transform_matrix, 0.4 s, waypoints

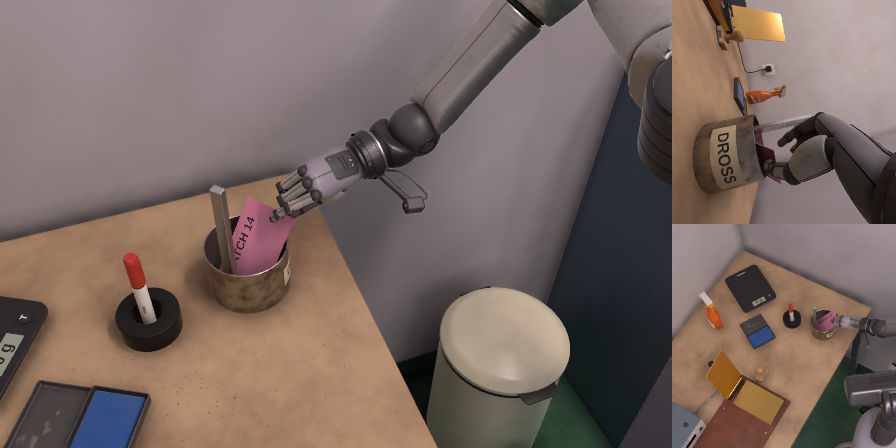R 302 -508 863, 64 -36 -68, 76 32 56, 14, tips 13 21 104, 13 58 105, 5 37 62, -8 34 55. Camera 615 81 1525, -39 -58 -72, -83 55 0
matrix: -0.012 0.764 0.645 0.302 0.879 0.315 -0.358 -0.508 -0.477 0.563 -0.675 0.863; gripper: 0.014; thumb: 0.013 0.021 0.104; index: 0.013 0.058 0.105; middle: 0.005 0.037 0.062; ring: -0.008 0.034 0.055

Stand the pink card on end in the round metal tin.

matrix: -0.011 0.766 0.643 0.320 0.879 0.315 -0.359 -0.503 -0.477 0.561 -0.676 0.862
